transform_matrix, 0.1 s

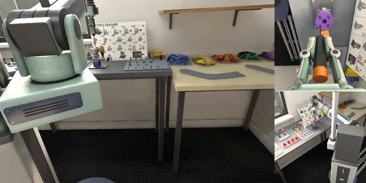R 291 511 1085, 0 0 -100, 48 88 0, 17. Base. Camera 68 -543 1161, 39 81 -44, 89 -45 -5
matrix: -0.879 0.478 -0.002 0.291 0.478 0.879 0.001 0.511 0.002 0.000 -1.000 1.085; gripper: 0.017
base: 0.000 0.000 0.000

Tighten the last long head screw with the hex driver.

matrix: -1.000 -0.004 -0.002 0.290 -0.004 1.000 0.000 0.512 0.002 0.000 -1.000 1.090; gripper: 0.000
